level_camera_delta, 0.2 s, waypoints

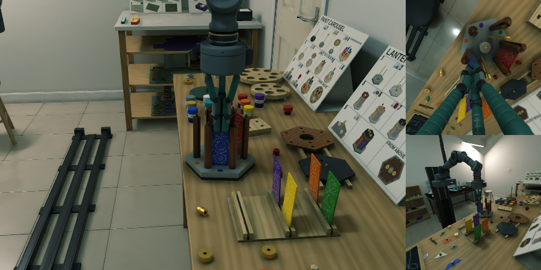R 45 398 884, 0 100 1, 5 -1 100, 7. Base. Camera 1360, 0 43 90, 100 0 0

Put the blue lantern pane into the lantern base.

R500506500500499500493 B500500500
